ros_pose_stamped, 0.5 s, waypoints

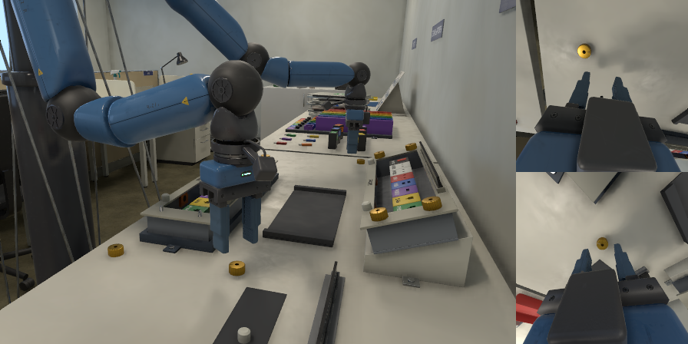R 480 -284 857, 0 0 -100, 58 82 0, 44. L 607 447 858, 0 0 -100, 11 -99 0, 44. Base. Camera 664 -804 1118, -27 92 -27, 96 28 2
right_pose: {position: {x: 0.4801, y: -0.2836, z: 0.8575}, orientation: {x: 0.302, y: 0.953, z: 0.002, w: 0.000}}
right_gripper: {position: 0.0441}
left_pose: {position: {x: 0.6074, y: 0.4466, z: 0.8583}, orientation: {x: 0.999, y: 0.054, z: 0.001, w: 0.002}}
left_gripper: {position: 0.0435}
base: {forward: 0.0000, left: 0.0000, turn_left: 0.000}

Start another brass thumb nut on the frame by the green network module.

right_pose: {position: {x: 0.4823, y: -0.2863, z: 0.8131}, orientation: {x: 0.302, y: 0.953, z: 0.002, w: 0.000}}
right_gripper: {position: 0.0341}
left_pose: {position: {x: 0.6076, y: 0.4465, z: 0.8583}, orientation: {x: 0.999, y: 0.054, z: 0.001, w: 0.002}}
base: {forward: 0.0000, left: 0.0001, turn_left: 0.000}
